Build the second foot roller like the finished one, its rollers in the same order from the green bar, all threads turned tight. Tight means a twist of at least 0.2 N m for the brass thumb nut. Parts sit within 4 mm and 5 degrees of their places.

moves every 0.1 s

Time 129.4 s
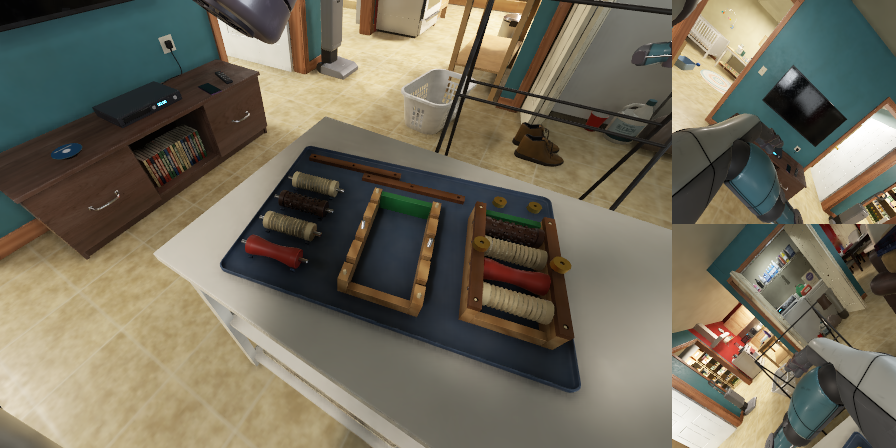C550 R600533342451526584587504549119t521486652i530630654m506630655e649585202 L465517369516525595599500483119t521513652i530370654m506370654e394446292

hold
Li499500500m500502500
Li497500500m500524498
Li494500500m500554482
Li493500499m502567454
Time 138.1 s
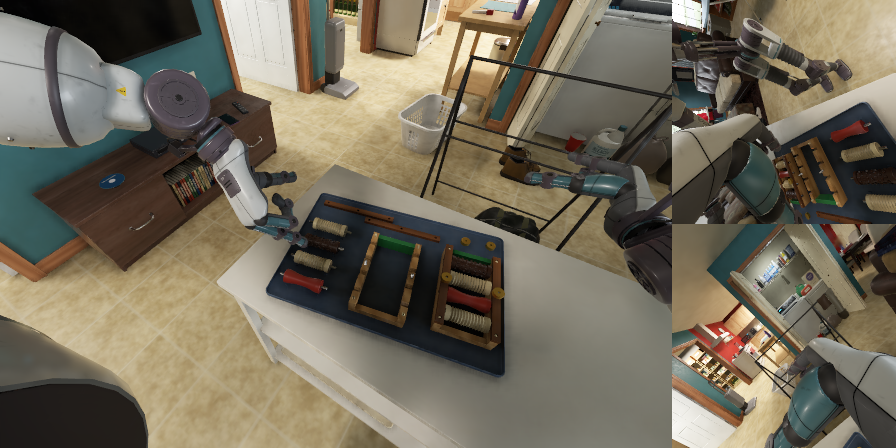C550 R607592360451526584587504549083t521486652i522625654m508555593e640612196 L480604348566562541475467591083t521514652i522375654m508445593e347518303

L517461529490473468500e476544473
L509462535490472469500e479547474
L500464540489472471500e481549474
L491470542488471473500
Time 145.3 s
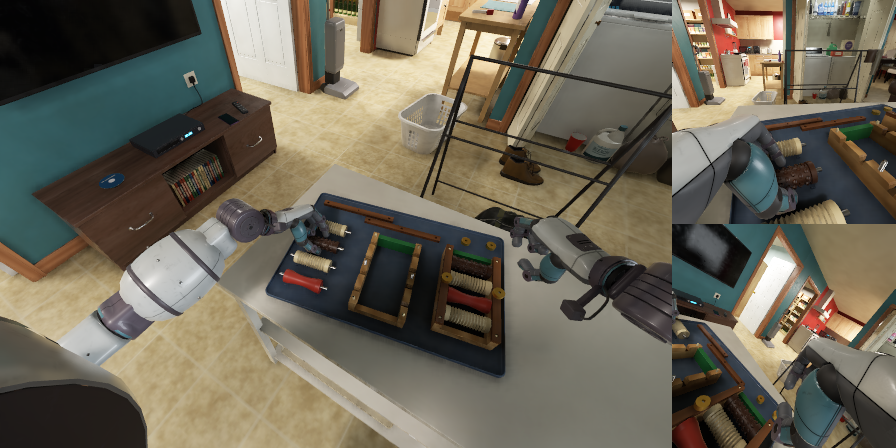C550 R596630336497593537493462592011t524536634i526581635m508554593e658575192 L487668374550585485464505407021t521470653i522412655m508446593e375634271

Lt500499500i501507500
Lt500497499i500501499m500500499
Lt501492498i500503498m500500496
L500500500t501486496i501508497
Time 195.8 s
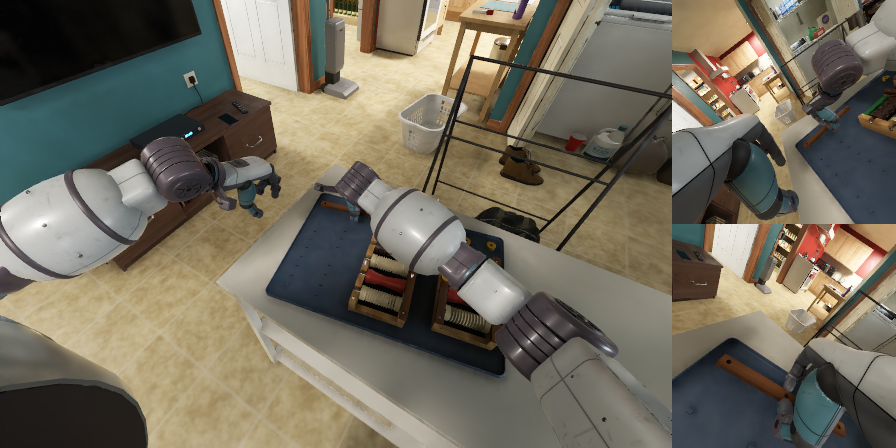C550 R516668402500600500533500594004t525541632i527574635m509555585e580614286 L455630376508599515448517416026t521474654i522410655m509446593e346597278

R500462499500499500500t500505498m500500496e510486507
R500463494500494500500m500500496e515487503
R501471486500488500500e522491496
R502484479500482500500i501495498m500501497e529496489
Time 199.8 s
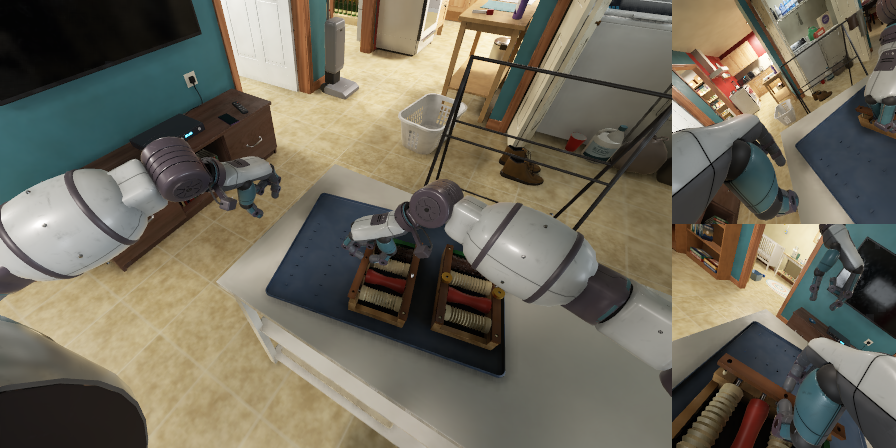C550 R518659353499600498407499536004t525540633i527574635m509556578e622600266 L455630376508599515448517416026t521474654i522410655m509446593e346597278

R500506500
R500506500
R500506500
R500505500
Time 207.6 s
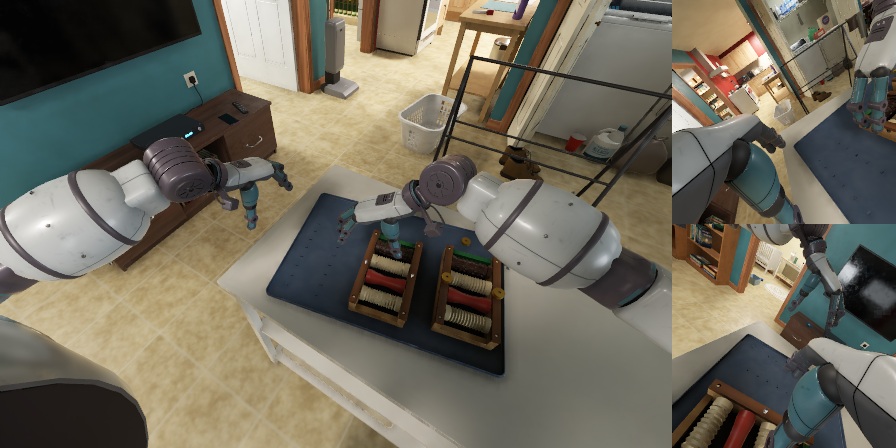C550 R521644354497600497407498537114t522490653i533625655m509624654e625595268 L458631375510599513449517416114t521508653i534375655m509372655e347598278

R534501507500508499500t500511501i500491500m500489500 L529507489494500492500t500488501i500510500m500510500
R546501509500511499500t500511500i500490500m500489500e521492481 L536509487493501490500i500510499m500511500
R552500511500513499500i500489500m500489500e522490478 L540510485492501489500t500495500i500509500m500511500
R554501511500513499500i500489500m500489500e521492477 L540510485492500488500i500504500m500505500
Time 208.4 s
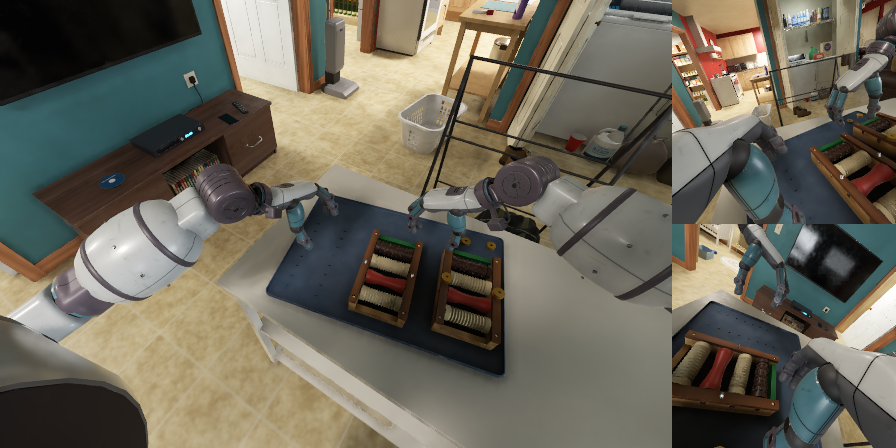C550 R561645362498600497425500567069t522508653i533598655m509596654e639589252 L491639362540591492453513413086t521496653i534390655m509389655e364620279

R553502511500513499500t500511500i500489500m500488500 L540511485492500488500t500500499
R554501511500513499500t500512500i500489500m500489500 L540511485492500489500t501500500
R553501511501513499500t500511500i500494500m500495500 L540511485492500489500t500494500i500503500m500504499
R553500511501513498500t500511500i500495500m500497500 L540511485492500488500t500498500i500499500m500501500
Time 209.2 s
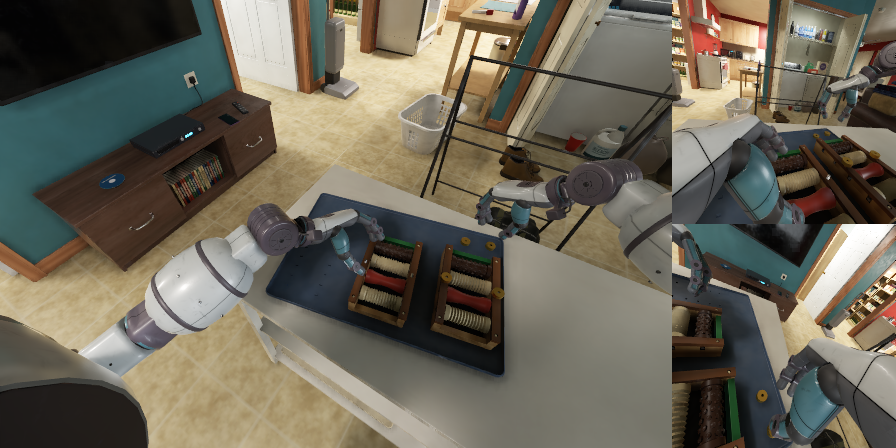C550 R604648371500600497454502589036t521527653i533584654m509583654e646584241 L518651351562575476456508411083t521494653i534390655m509390655e384639273

R528527505500507499500t500505500 L500514500
R515533503t500504500
R505531500501501499500t500502500m500499500
R501524499m500501500
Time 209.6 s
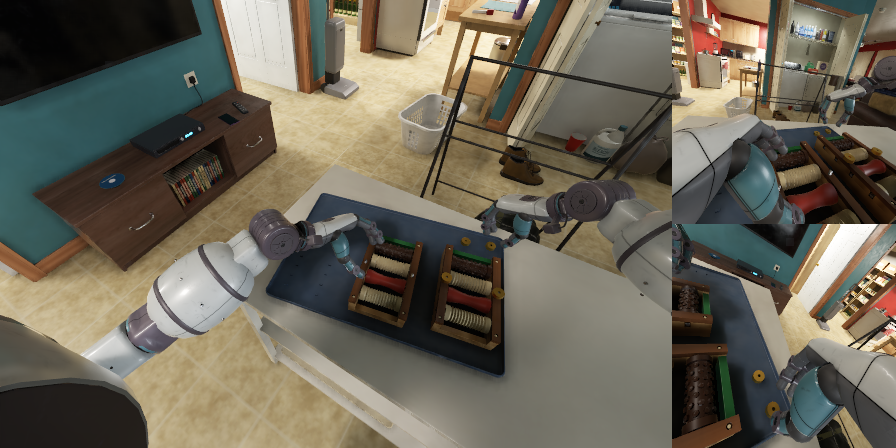C550 R611660371500600498459502591032t522531653i533584655m509583654e645589240 L518653351562575476456508411084t521494653i534390655m509390654e384639271

R500513499t500501500m501500500 L500500500
R499505500m500501500
hold
hold
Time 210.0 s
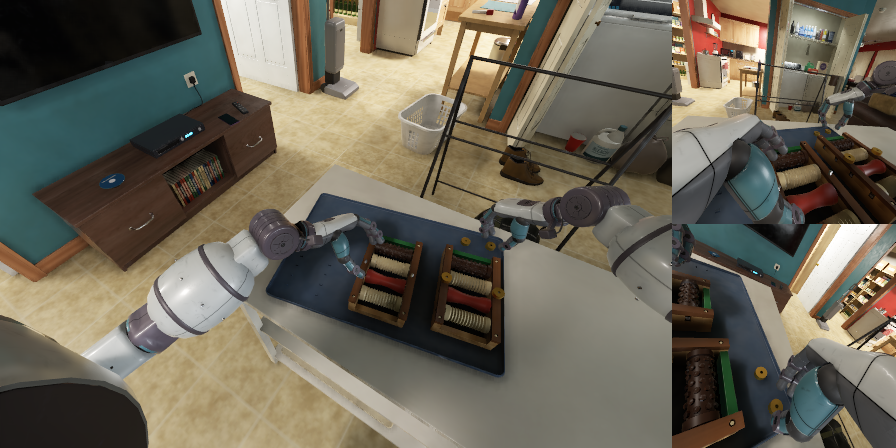C550 R611662371501600498459502591032t522531653i533584655m509584654e644590240 L518653351562575476456508411084t521494653i534390655m509390654e384640271

R501507501
R502513501500501501500
R502515501e498504501
R501512501501500501500e499502500
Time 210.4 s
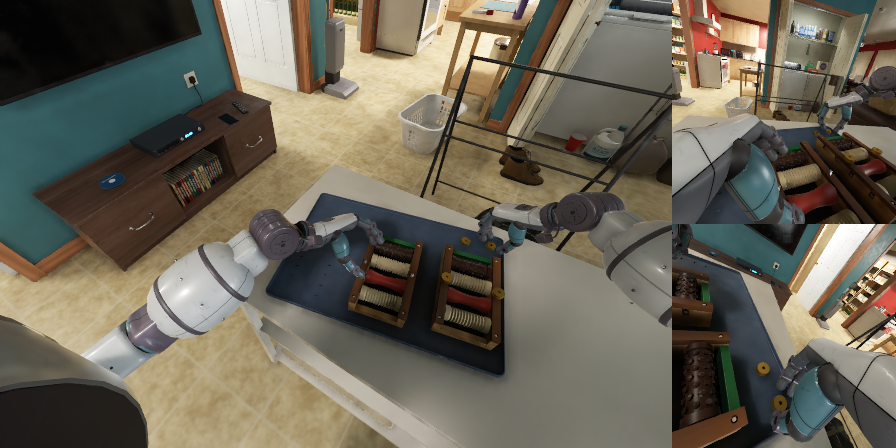C550 R611667371499600498460502591032t522531653i533584655m509584654e643592240 L518653351562575476456508411084t521494653i534390655m509390654e384639271

R501510501
R500510499
R500507499
hold
Rt499501500
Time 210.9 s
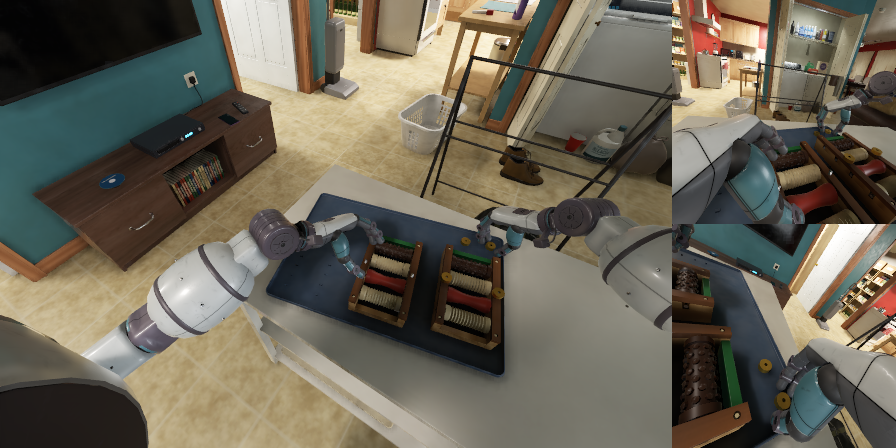C550 R611670372499600499459501591032t522532653i533584655m509584654e643593241 L518653351562575476456508411084t521494653i534390655m509390654e384640271

hold
Ri500499500m500499500
Rt500505500i500495500m500495500
Rt500508500
Rt500505500i500495500m500495500
Rt500505500i500495500m500495500
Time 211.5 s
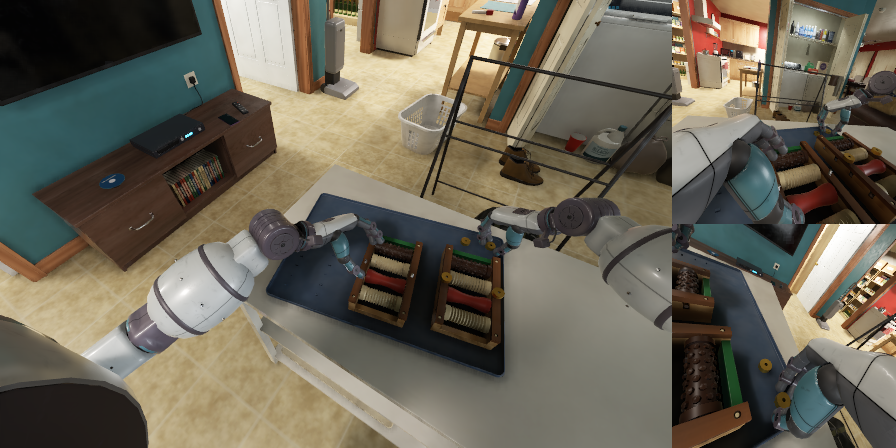C550 R611670372499600499459501591023t522536653i533579655m509579654e643593241 L518653351562575476456508411084t521494653i534390655m509390654e384640271

Rt500505500i500495500m500495500
hold
Rt500503499i500499500m500500499
Rt500509497i500497498m500498498
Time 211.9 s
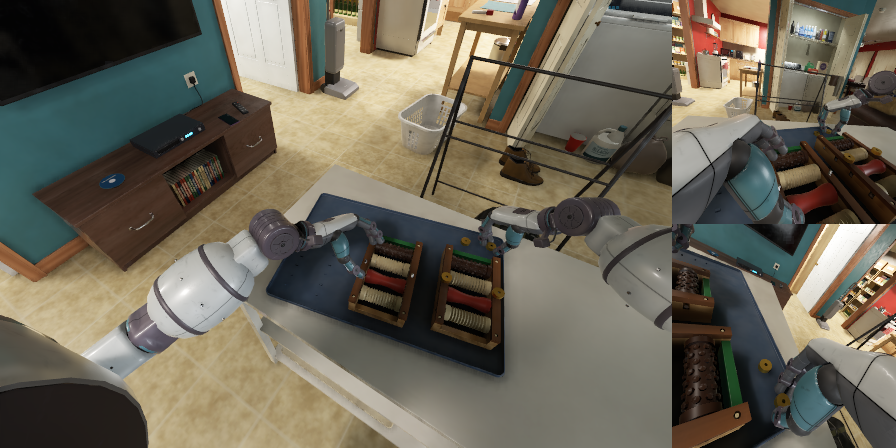C550 R611670372499600499459501591019t522536654i534576655m509575655e643593241 L518653351562575476456508411084t521494653i534390655m509390654e384640271

Rt501514496i499494498m500496498
R500500501t501515496i499493498m500494498
R500490501
R500477501i499493498m500494498
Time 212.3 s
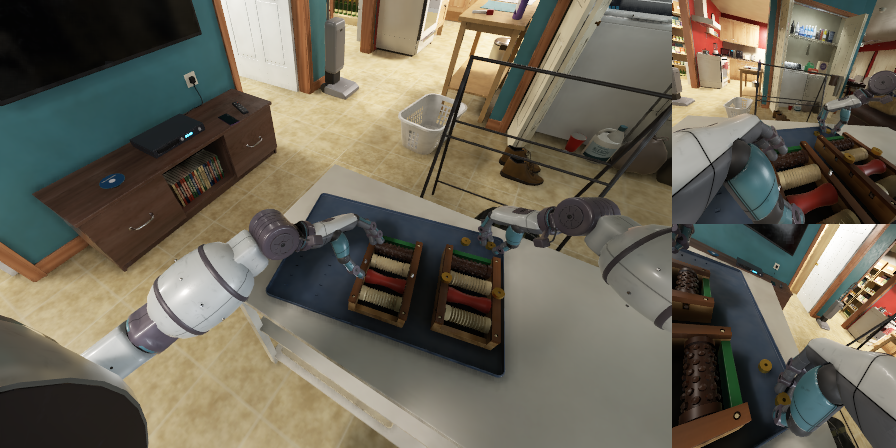C550 R611669371499600499459501591015t522540653i534575655m509575654e643593240 L518653351562575476456508411084t521494653i534390655m509390654e384639271

R501463501
R499457499500498500500
R492457496500490500500
R485464493500480500500
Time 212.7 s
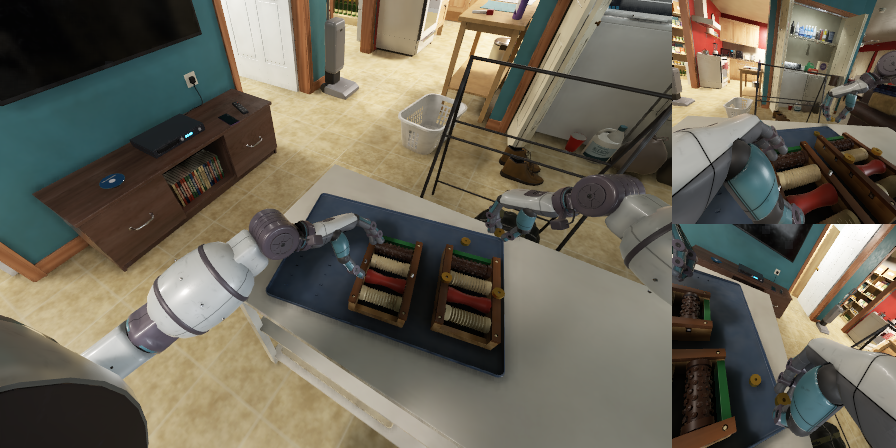C550 R610652371500600499454500589015t522539653i534575655m509575654e646587240 L518653351562575476456508411084t521494653i534390655m509390654e384640271

R478479491499471500500e499492512
R475492490499466501500e494498517
R473500488499463501500e490503520
R472500488500463501500e487504523
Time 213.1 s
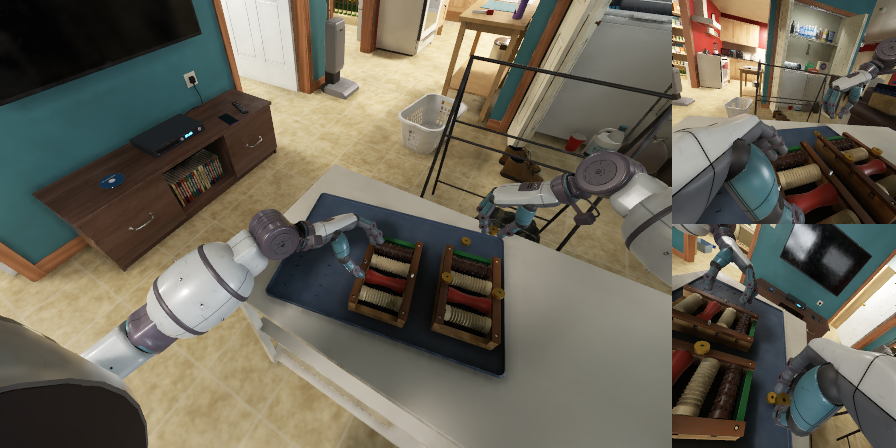C550 R600647367500600499420500560015t522539653i534575655m509575654e644585245 L518653351562575476456508411084t521494653i534390655m509390654e384639271

R472500488499463501500
R472500488499463500500
R472501488499462500500
R472501488499462500500
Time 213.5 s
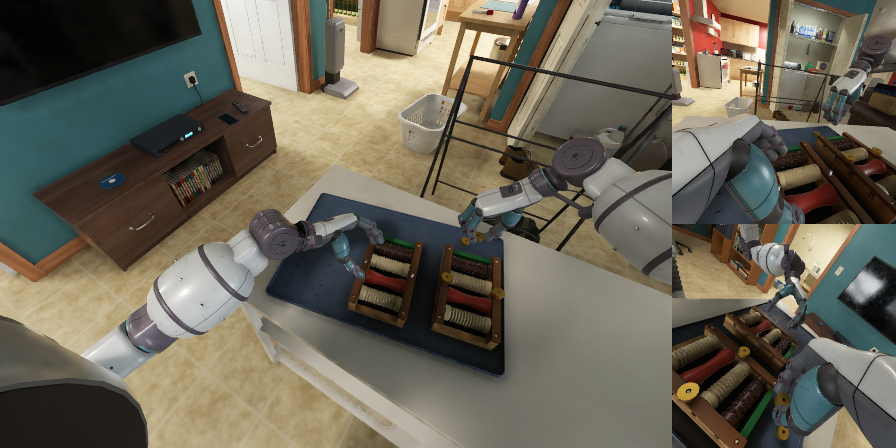C550 R589647362500600500401500511015t522539653i534575655m509575654e638587255 L518653351562575476456508411084t521494653i534390655m509390654e384640271

R472500487499463500500e481497530
R472500487499463500500e481495530
R472500488499463500500e480496530
R471502487498463500500e478498530
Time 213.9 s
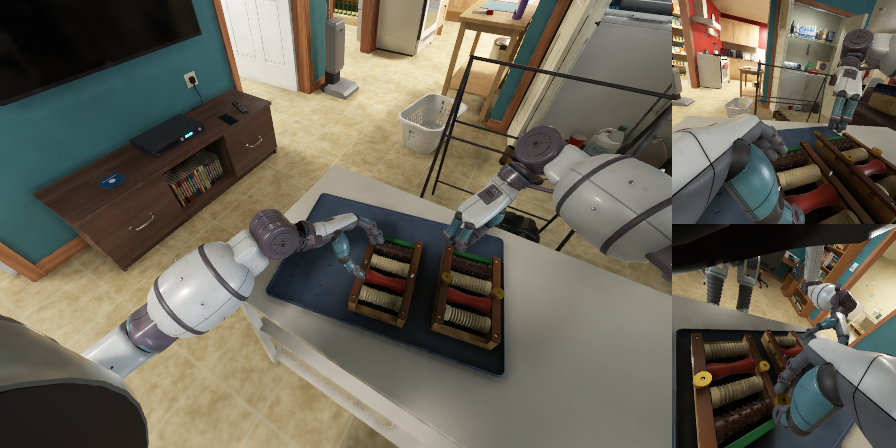C550 R578646357499600500409500459015t522539653i534575655m509575654e631586267 L518653351562575476456508411084t521494653i534390655m509390654e384640271

R471500488499463500500e478497528
R472499488499462500500e479494527
R472500487499462500500e482482528
R471501487499463500500e485468530
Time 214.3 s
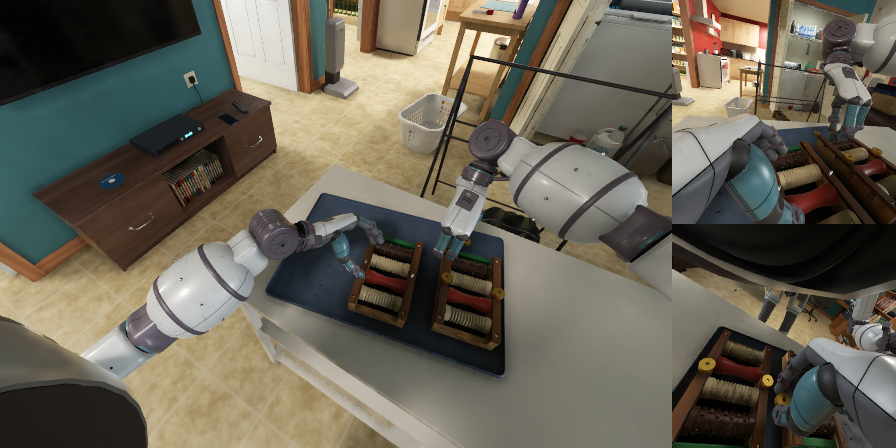C550 R566646351499600499443499418015t522539653i534575655m509575654e623582277 L518653351562575476456508411084t521494653i534390655m509390654e384639271

R471499488500463500500e485458531
R472501487499463500500e483457531
R472499487499463500500e480457530
R474499488500464500500e478467526
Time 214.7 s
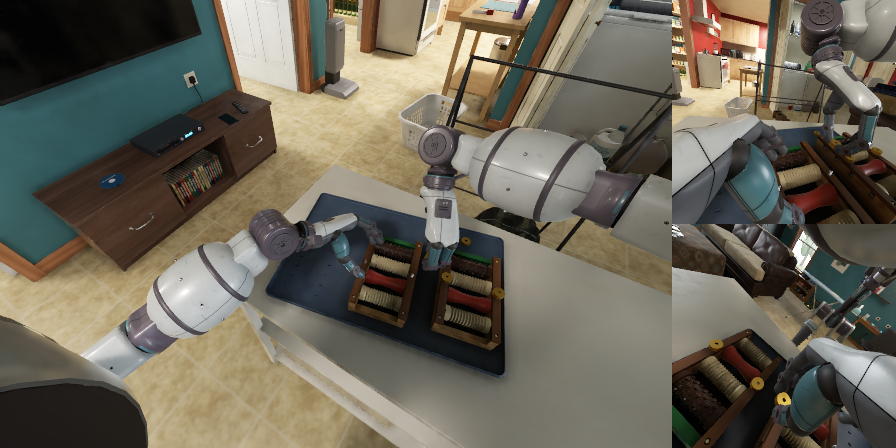C550 R555646346499600499492499400015t522539653i534575655m509575654e617565290 L518653351562575476456508411084t521494653i534390655m509390654e384639271

R475501489500467500500e478472522
R479506489499471500500e479481519
R487511493499482500500e485493512
R494515497500492500500
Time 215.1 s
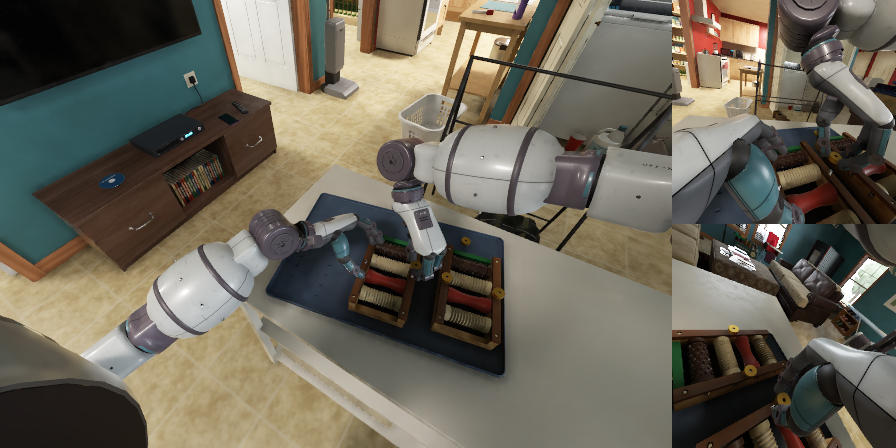C550 R546648342499600499532499405015t522539653i534575655m509575654e609557297 L518653351562575476456508411084t521494653i534390655m509390654e384640271

R499512500
hold
L500500500
hold
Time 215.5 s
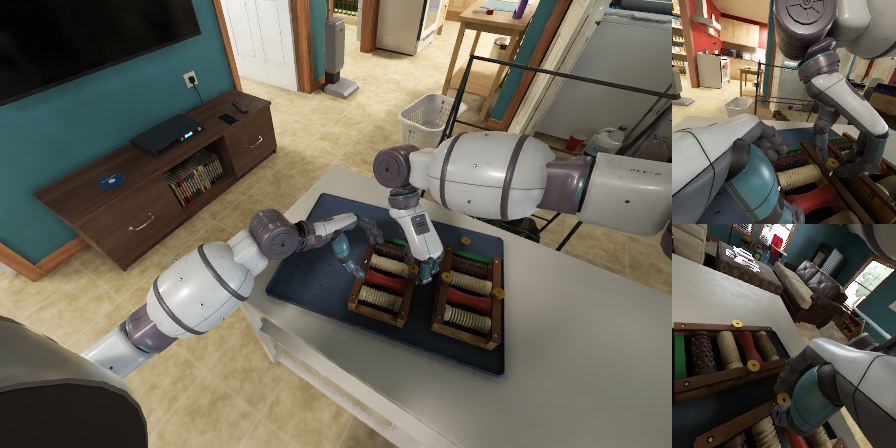C550 R546651342499600499534499406015t522539653i534575655m509575654e608559297 L518653351562575476456508411084t521494653i534390655m509390654e384639271

R500501499 L499501500
R501503499501500499500 L499505501500499500500
R502505498 L499508501
R501503498501500499500 L500509500
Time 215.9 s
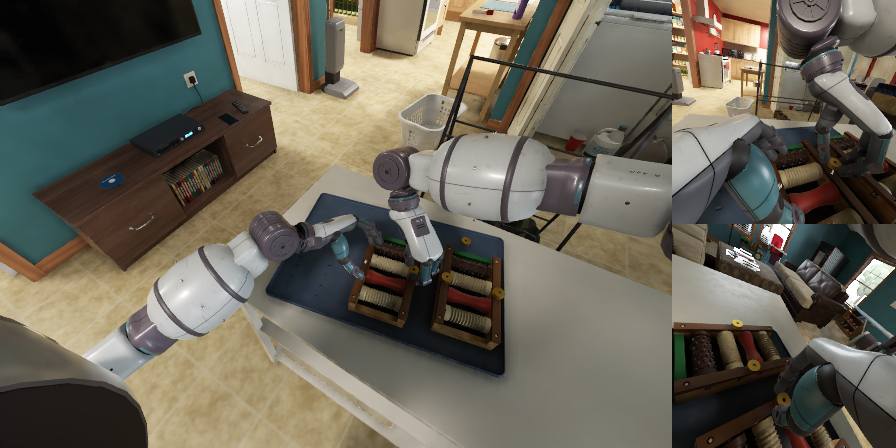C550 R546653342500600500534500406015t522539653i534575655m509575654e608559297 L518655351562575477457508410084t521494653i534390655m509390654e384640270

R500501499 L500508500
L500507501
L499506501
L500506500
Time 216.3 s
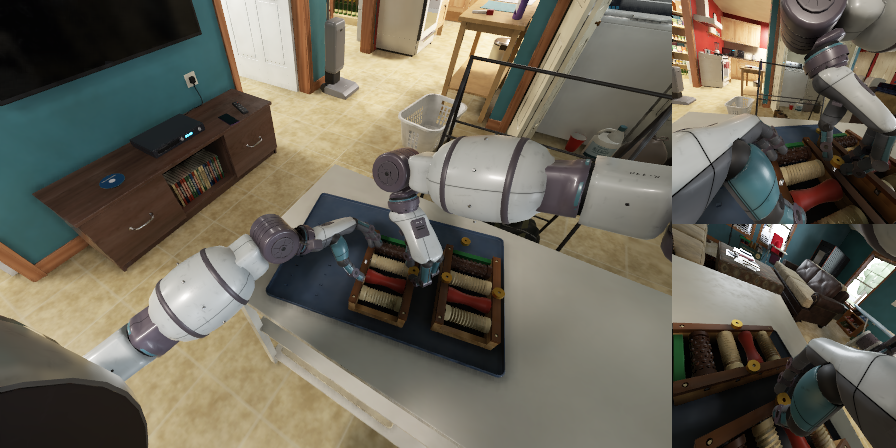C550 R546653341501600500533500406015t522539653i534575655m509575654e608560297 L517657352563574476457508410084t524494653i534390655m509390654e384640270

Lt496500500
hold
Lt495501500
Lt494501500
Rt501512497i498492498
Lt493501500
R501500502 Lt492501500
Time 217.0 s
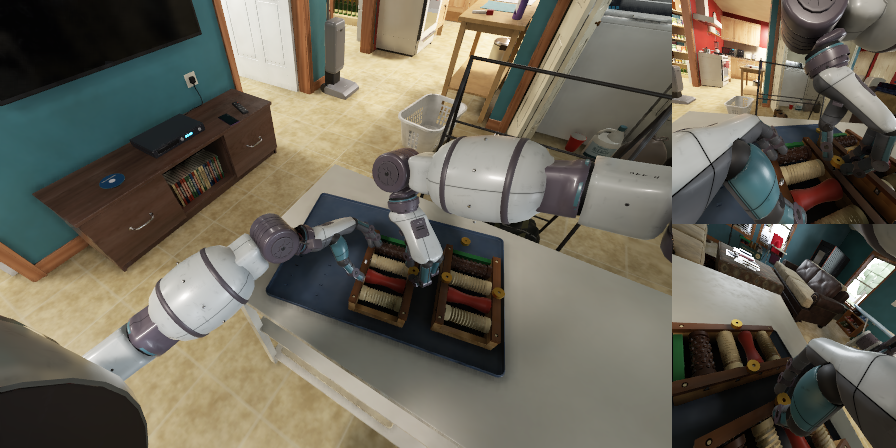C550 R546653341501600500533500406015t522539653i534575655m509575654e608560297 L517657352562574476456508410084t524494653i534390655m509390654e384640270

hold
Lt491501499
Lt491501499
hold
Lt490501499
R500500500
R500501500 Lt490501499m499501501
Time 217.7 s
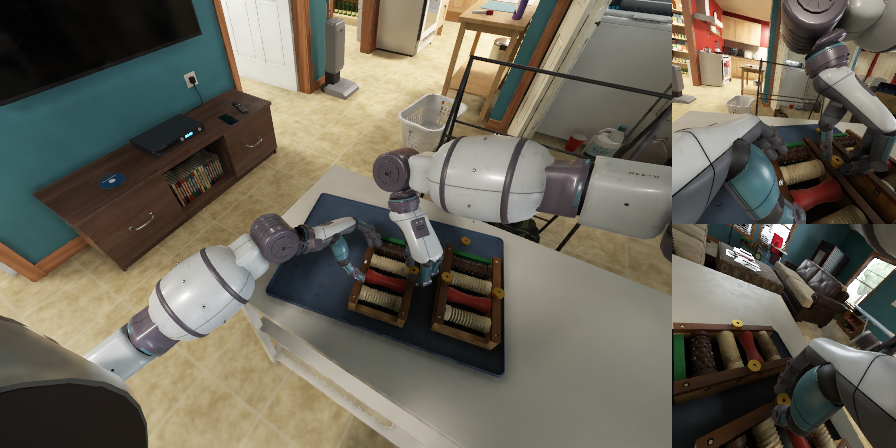C550 R546653342501600500533500406015t522539653i534575655m509575654e608560297 L517657352562574476457507410084t523494653i534390655m509389654e384640270

Lt489501499
R500503500
R500504501
R501505501 Lt489501499
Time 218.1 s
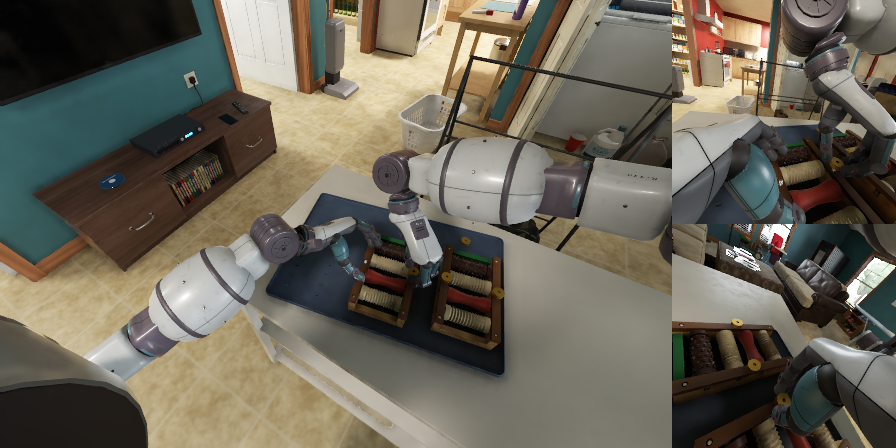C550 R546654342501600500533500406015t522539653i534575655m509575654e608560297 L518657352563574476457508410084t523494653i534390655m509390655e384640270

R500505501
Lt488501499
R500502501
hold
Lm500500499
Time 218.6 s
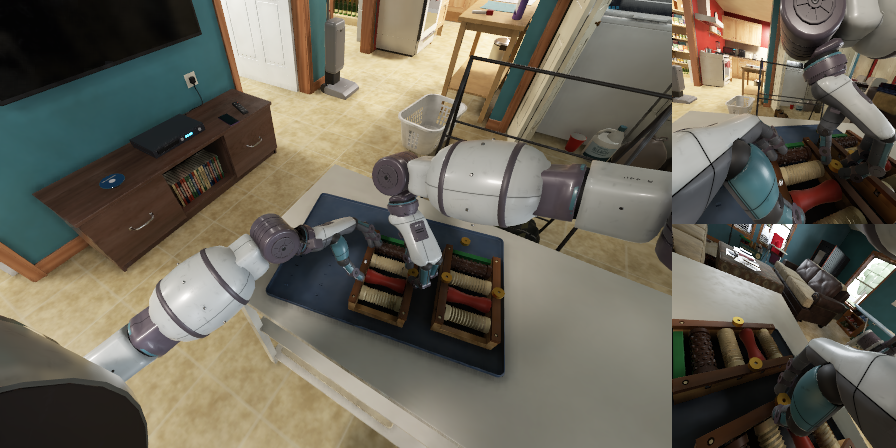C550 R546655342501600500533500406015t522539653i534575655m509575654e608561297 L518657352563574476457507410084t522494653i534390655m509390655e384640270

Lt488502499
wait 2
R500501501
Lt487502498
Lm501500501
Rt499512496i499493497m500495498
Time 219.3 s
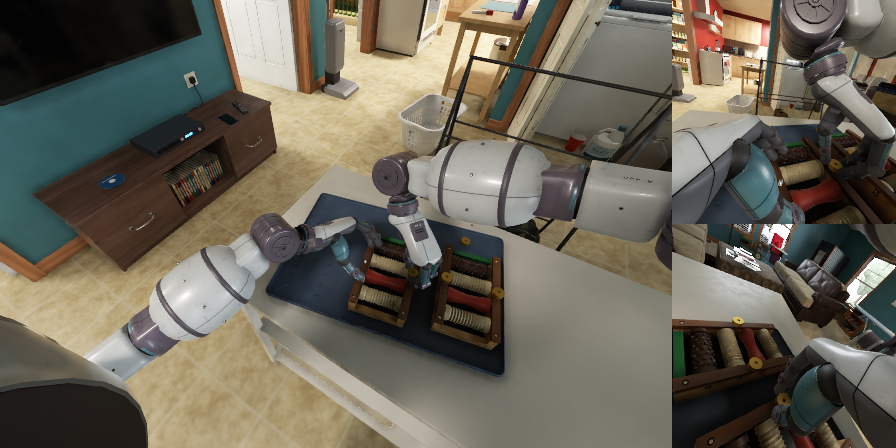C550 R546655342501600500533500406015t522539653i534575655m509575654e608561297 L518657352562574476457507410083t522494653i534390655m509390654e384640270

hold
R500501501500502500500t500515496i499492497m500494498 Lt487503498
R500501501500511500500t500520494i498489496m500492497
R501500502500524500500t501524492i497487496m499490496e508505493
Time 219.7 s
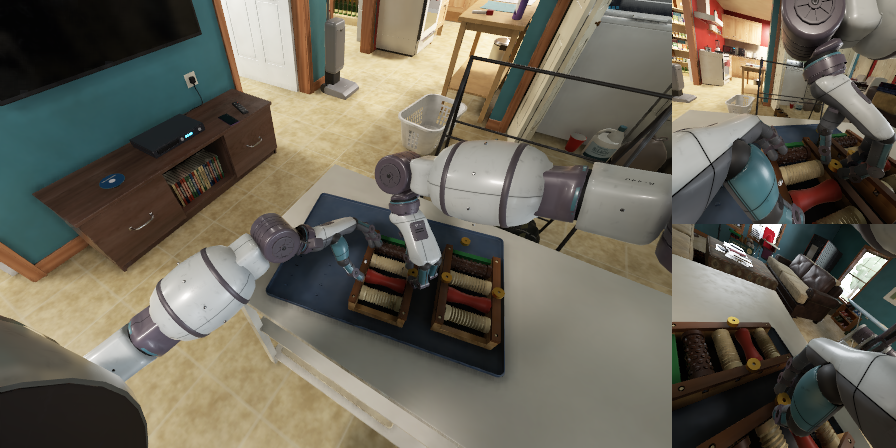C550 R546656342501600500523500403015t522539653i534574654m509575654e608562297 L518657351563574476457507410084t522494653i534390655m510390655e385640270

R501501502500540500500
R502501502500554501500t502522493i498488496e528512477 Lm499500500
R502501501501561501500t502521493
R503500501501562501500e543510461
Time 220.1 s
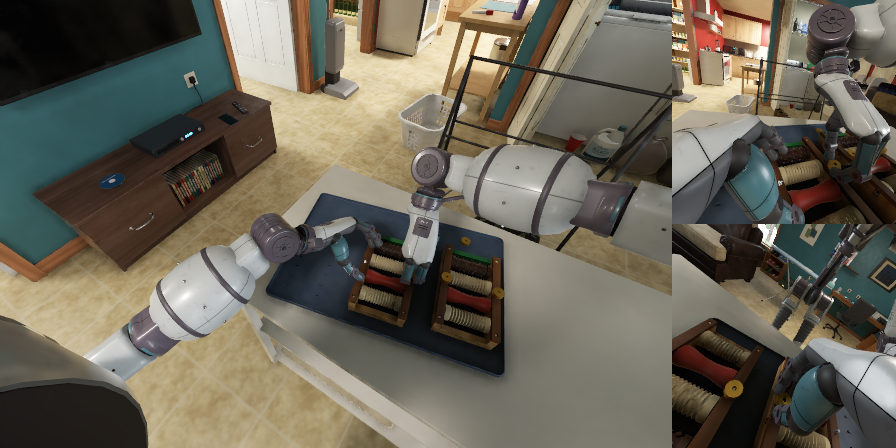C550 R546656342502600500450501414014t521540653i534574654m508575654e618566288 L518657351563574476457507410084t521494653i534390655m509390655e385640270

R503500500501562501500t502519494i497489496m500491496e545506455
R503501500501561502500i497490496e545502452 L499506500
R502500499501558502500t502518494 Lt487502499m500500499
R502500499501554501500e536495456
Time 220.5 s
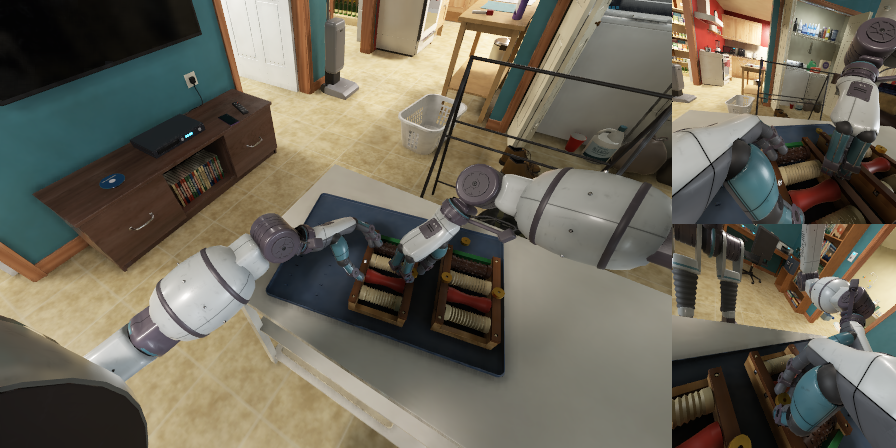C550 R547656342502600499402501480014t522540653i533574654m508575654e635568271 L518657351563574476457507410083t521494653i534390655m509390654e384640270

R501500499501548501500t502519494i498489496 Lt487503499
R501500499502541501500t502520494i498488496m500490496e522482474
R501500499502535501500t501520493m500489496e516476484
R500500499501530501500e510471493
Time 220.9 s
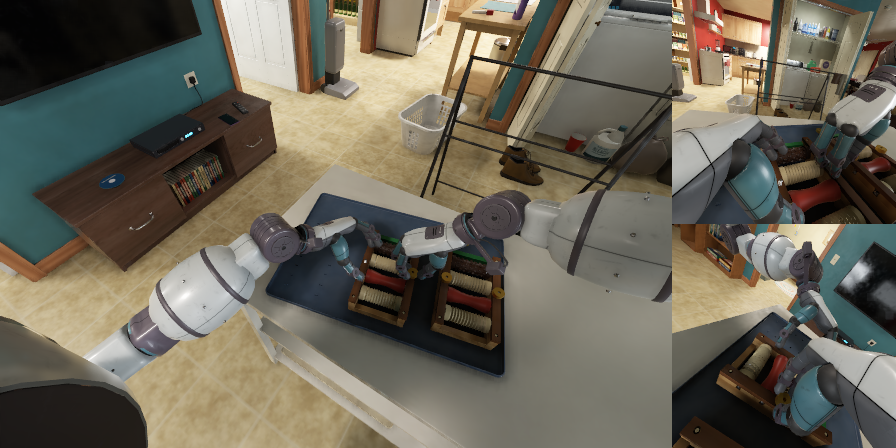C550 R547655341501600499407501537014t522541653i534574654m509575654e644560260 L518656351563574476457507410083t521494653i534390655m509390654e384640270

R500500499501527501500m500490496
R500500499501525500500t501519494
R500500499501524500500
R500500499500526500500t501518494e505513488
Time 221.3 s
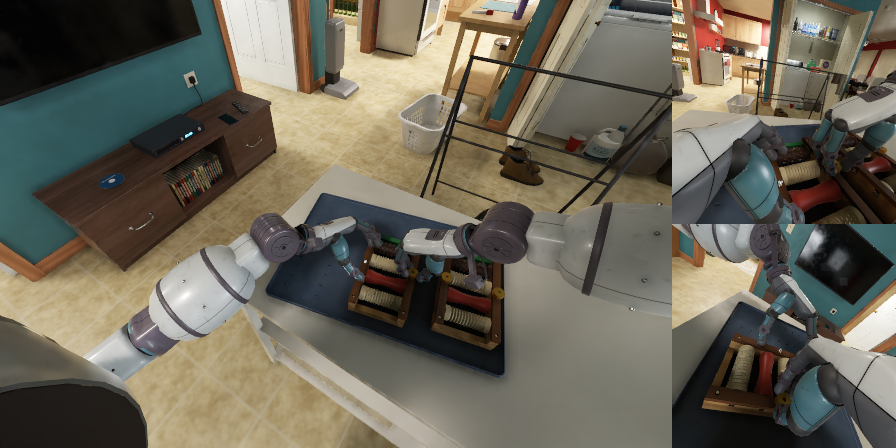C550 R547656341501600499426501567014t522541653i534574654m509575654e646556258 L518656351563574476457506410084t521494654i534390655m509390654e385640270

R500501499500529500500 Lm500500501
R500500499501532500500t501517494i498489496
R500500499501537500500e498539487 Lt487503498
R500500499501541499500
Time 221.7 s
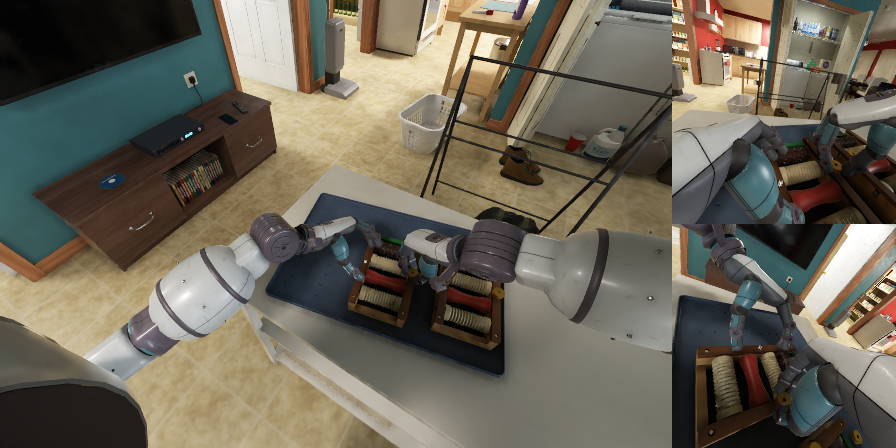C550 R546656341500600499467501594014t522541653i534574654m509575654e647568252 L517656351563574476457507410084t521494653i534390655m509389655e384640270

R499500500501547499500t502518494e484540506
R499500500501554499500
R498500501501558499500e465541529
R498500501500559498500
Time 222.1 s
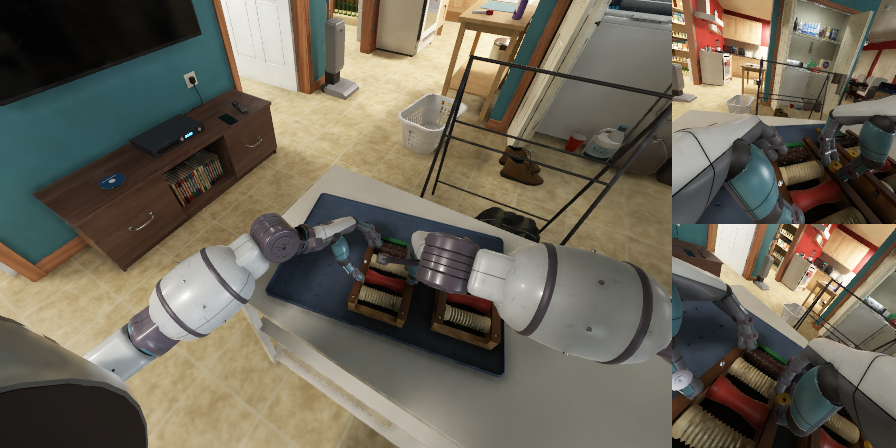C550 R546656341499600500541501591014t522540653i534574654m509575654e638585257 L518656351562574476457507410084t521494653i534390655m509390655e384640270

R499500502500553498500t501520494i497488496e456535534
R499500502500544498500
R500500502500528498500
R500500501500513498500 Lt488503498
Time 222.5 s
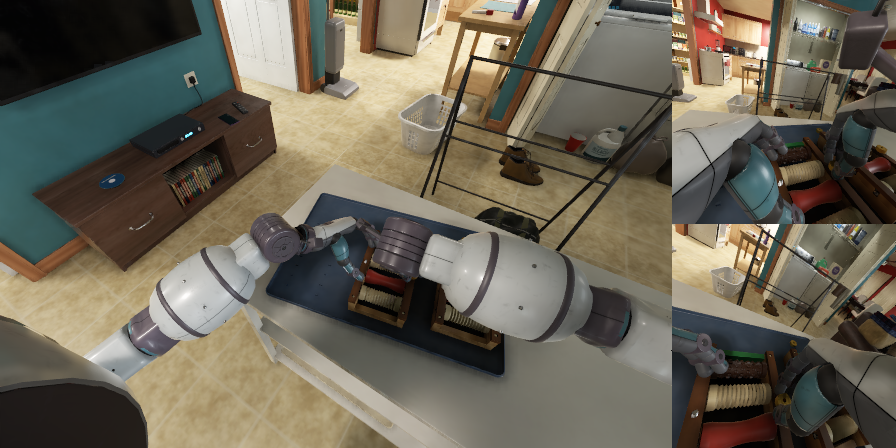C550 R546656341499600500582500557014t522539653i534573654m509574654e624598267 L518657351563574476457507410084t521494653i534390655m509390655e385640270

Lm500500499
Rt502519494i498490497m500492497
Rt502517495i498491497m500493497
R500500501500499500500t501508498i499496499m500496499
R500500501500498500500t499500500i500500499m500499500
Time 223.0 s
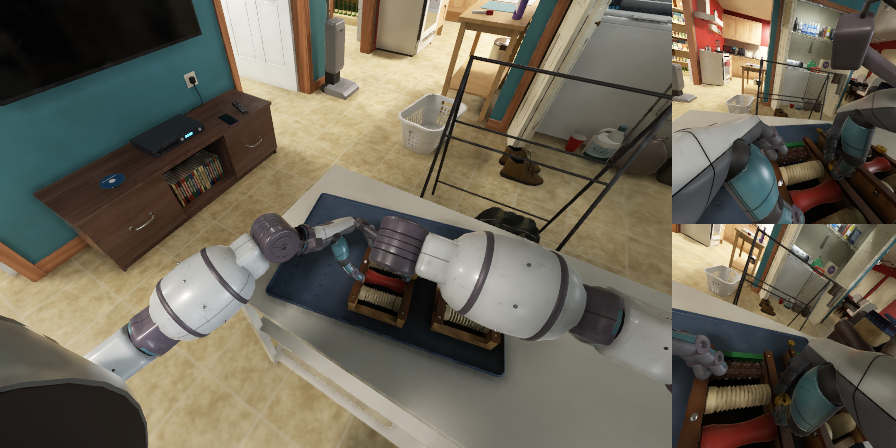C550 R546656341500600500582500557014t522539653i534574654m509575654e622598268 L518657351563574476457507410084t521495653i534390655m509390654e385640270

R500500501500497500500t500499500i500501500m500501500 Lm500500501
R500500501500497500500
R500499500498492501500t500500499i500501500m500501500e509491497 Lt488502499
R501498500496485504500t500499500i500501500m500502500
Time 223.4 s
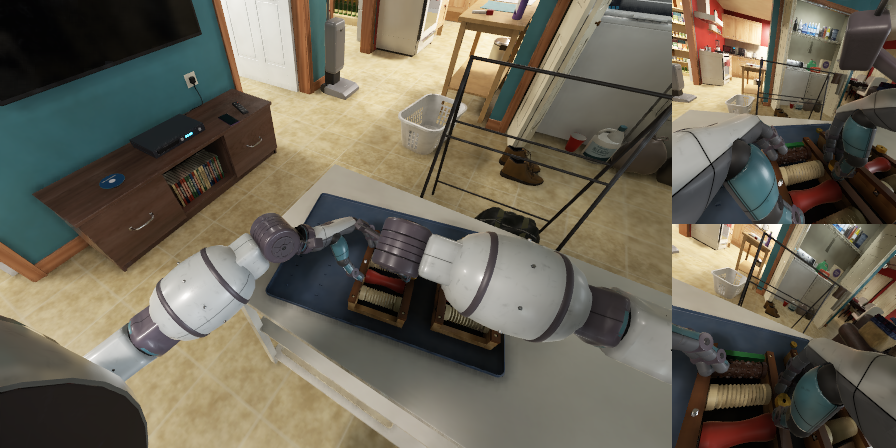C550 R546656341500600499579501562018t522537653i534575654m509576654e624597267 L518657351563574476457507410085t521495653i534390655m509390655e385640270

R502496500496471504500t500496500i500504500m500504500e528476483
R501495499498454503500i500504500m500504499e538468474 Lt489502499
R501494499500444501500t500498500e541462469
R501495499500442501500i500502500e537462469
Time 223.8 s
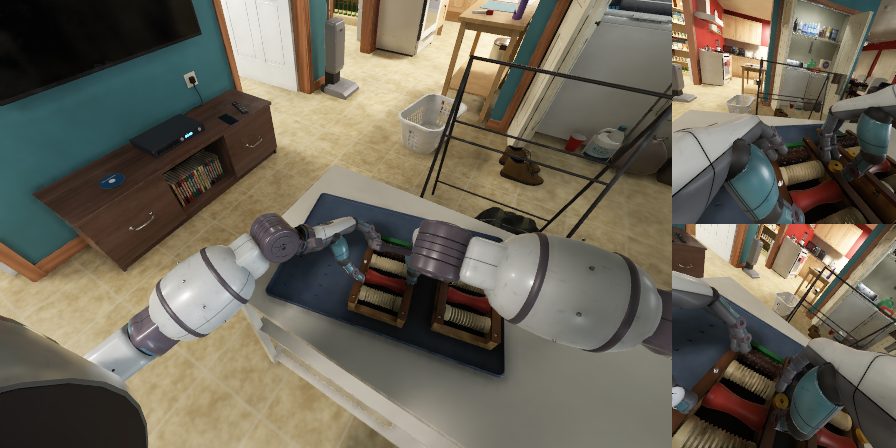C550 R546654341500600494532506595026t522534653i534579654m509580654e637585259 L517656351563574476457507410084t521494653i534390655m509389655e384640270

R501496501500445502500t500501500m500501501e529463475
R501499502500451502500i500501500e521467484
R501500502500456502500
R501500502500460502500 Lt490503499
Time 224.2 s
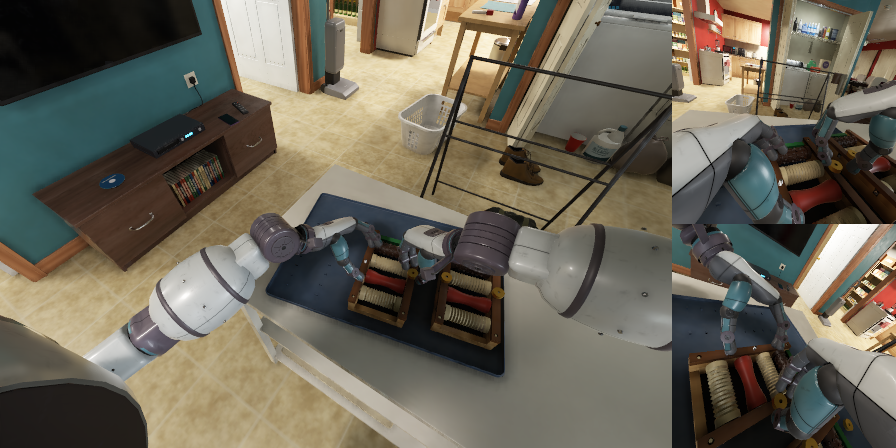C550 R547653341503600495461506592026t522534653i534581654m509581655e646571253 L517656351562574476457507410084t521494653i534390655m509390655e384640270

R500499502500463502500
R500500502499467501500
R500500502499469501500
R500500502499469501500
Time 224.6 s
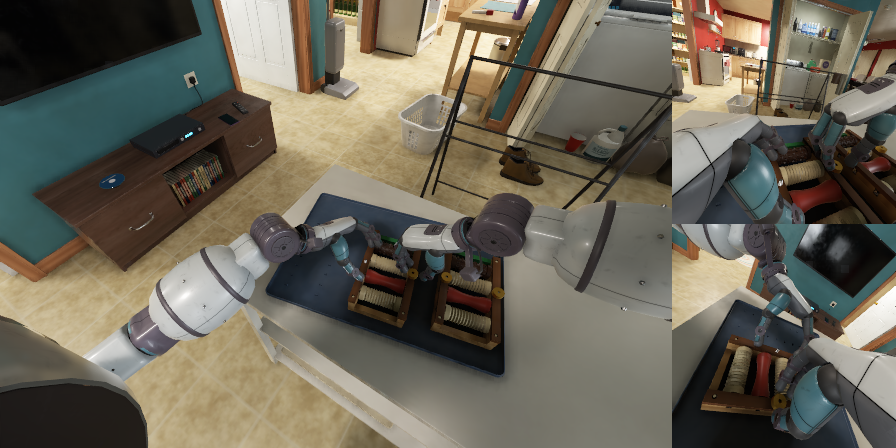C550 R547653341505600497422506563026t522535653i534581654m509581655e646561256 L518656351562574476457507410084t522494653i534390655m509390655e384640270

R500500502500469501500
R500501501499468500500 Lt490503499
R500501501499466500500 Lm500500499
R499501501499462500500
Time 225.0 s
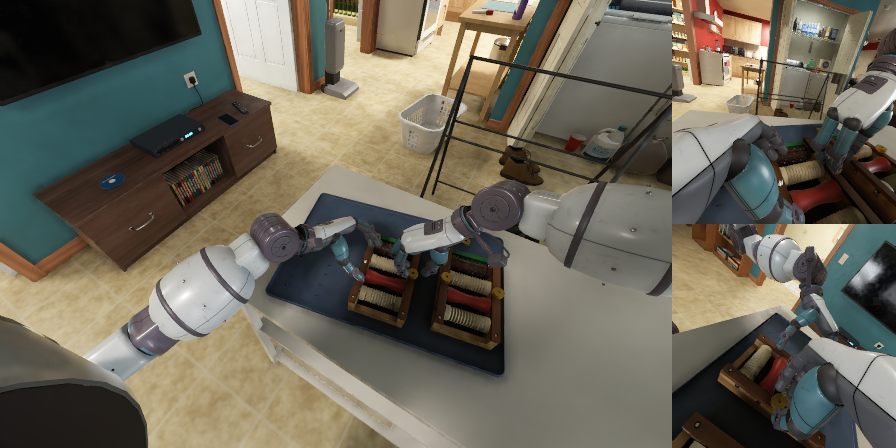C550 R547653342505600499402505521026t522535653i534581654m509581655e642562262 L517656352562574476457507410084t522494653i534390655m509390655e384640270

R500501501499457500500 Lt491503499
R499501501499451499500
R499501502499445499500e467504540
R498501501499441499500
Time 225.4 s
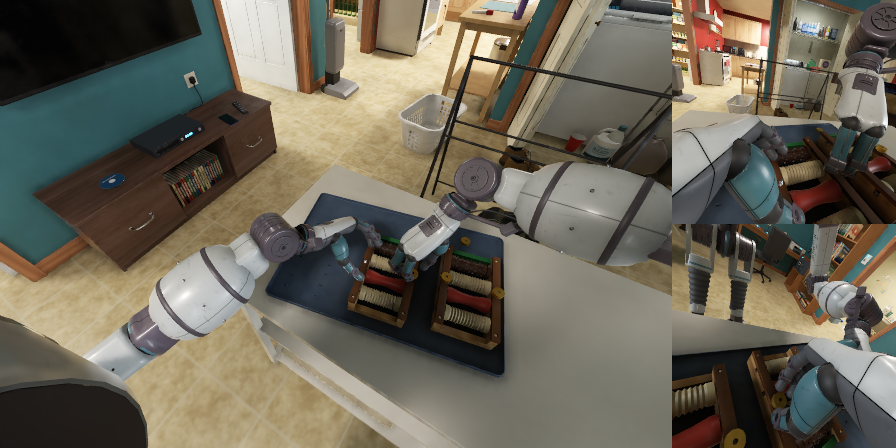C550 R547653342504600504411505454026t522535653i534581654m509581655e633567273 L517656352562574476457507410084t522494653i534390655m509390654e384640271

R498500501499440499500e460494544 Lt491503498
R497501500499440498500
R498502500499439498500e461489537
R498506499499442498500 Lm500500501
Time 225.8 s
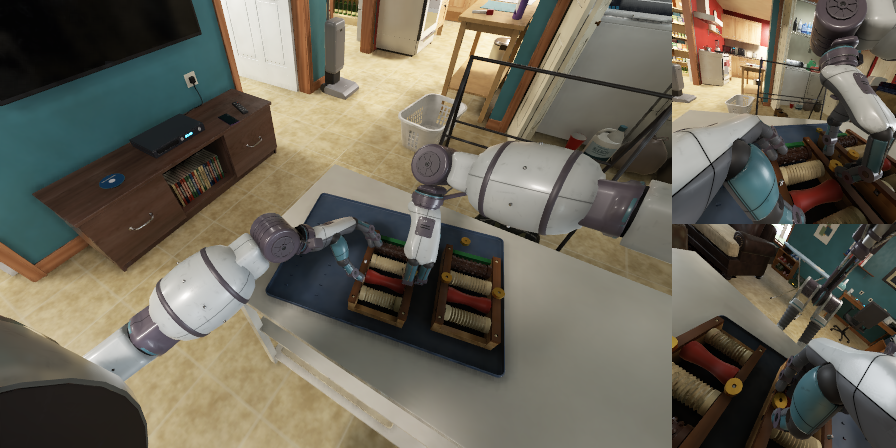C550 R546653342499600506477505403026t522535653i534581654m509581655e618565288 L517657351562574476457507410085t522495653i534390655m509390654e384640270

R500506500500452498500e474490522 Lt491502499
R500508499500465498500e483493514 L500505500502500500500t491501500
R500505499500482498500
Lt491500499m499500500
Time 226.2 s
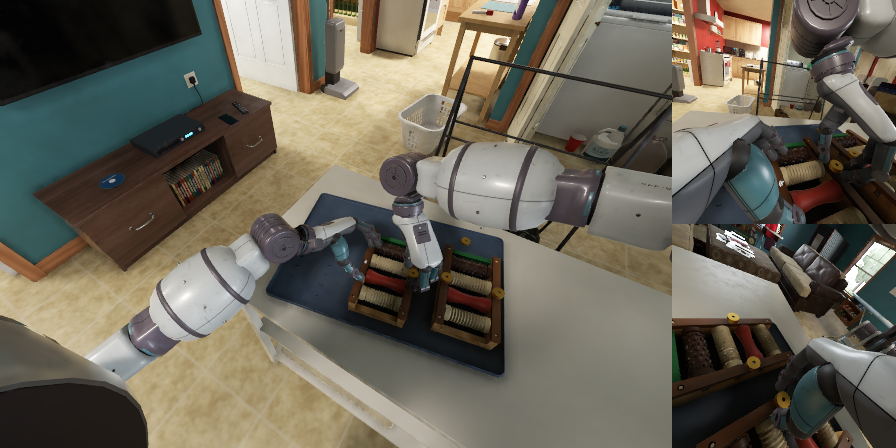C550 R546656341498600505528505404026t522535653i534581654m509581655e612562295 L518657352562574476457507410085t522495653i534390655m509390655e385640270

Lt491500499
hold
Rt500503500i500498500m500497500
R500502501500500499500t500505500i500496500m500494500
Rt500505500i500496500
